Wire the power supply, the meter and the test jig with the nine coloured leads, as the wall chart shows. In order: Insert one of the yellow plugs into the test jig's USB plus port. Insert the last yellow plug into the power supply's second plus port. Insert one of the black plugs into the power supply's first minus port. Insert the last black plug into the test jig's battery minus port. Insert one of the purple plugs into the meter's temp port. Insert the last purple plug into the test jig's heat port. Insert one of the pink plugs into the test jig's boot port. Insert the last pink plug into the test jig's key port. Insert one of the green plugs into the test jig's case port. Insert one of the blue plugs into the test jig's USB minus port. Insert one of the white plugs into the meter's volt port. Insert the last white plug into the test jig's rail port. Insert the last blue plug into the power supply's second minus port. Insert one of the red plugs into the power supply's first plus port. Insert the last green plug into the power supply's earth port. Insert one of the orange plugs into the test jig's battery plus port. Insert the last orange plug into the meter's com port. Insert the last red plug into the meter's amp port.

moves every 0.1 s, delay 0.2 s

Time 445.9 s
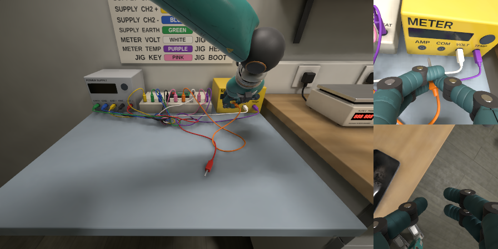C530 R628505268534594501557481420019t500481646i512518647m488517647e624455194 L541545366518567572598487487000t500505644i512502642m488486647e467468309 E524531

L500514504
L499505501
hold
hold
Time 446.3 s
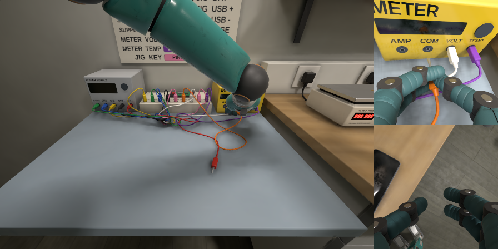C530 R628505268534594501557481420019t500481646i512518647m488517647e624455194 L545553370528560575596485477000t500505644i512502642m488486647e469478307 E524531

L500501500m500535478
hold
hold
hold
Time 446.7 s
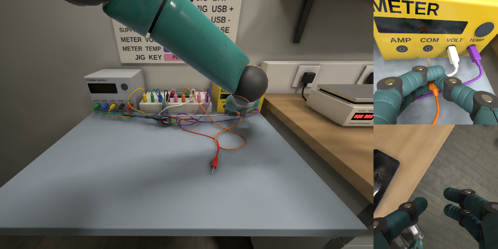C530 R628505268534594501557481420019t500481646i512518647m488517647e624455194 L545554370528560575596485477000t500505644i512502642m488487647e469478307 E524531

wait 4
L500500502501501500500
L500499504501503500500
L500499506500504500500
L500499506t500471480m500530485
